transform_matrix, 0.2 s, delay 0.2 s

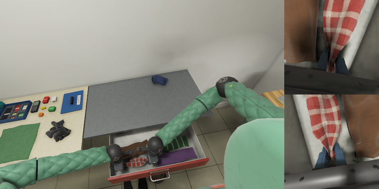R 435 95 648, -4 24 -97, 99 -10 -7, 18. L 456 266 648, -7 -4 -100, -99 13 7, 19. Base. Camera 145 148 1645, 64 -13 -75, -28 -96 -7
right matrix: 0.113 0.993 -0.044 0.435 0.965 -0.099 0.242 0.095 0.236 -0.070 -0.969 0.648; gripper: 0.018
left matrix: -0.125 -0.989 -0.073 0.456 -0.991 0.129 -0.039 0.266 0.048 0.068 -0.997 0.648; gripper: 0.019
base: 0.000 0.000 0.000

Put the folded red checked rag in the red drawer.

right matrix: 0.113 0.993 -0.044 0.435 0.965 -0.099 0.241 0.095 0.235 -0.070 -0.969 0.648; gripper: 0.023
left matrix: -0.124 -0.990 -0.074 0.456 -0.991 0.127 -0.040 0.266 0.049 0.068 -0.996 0.649; gripper: 0.024
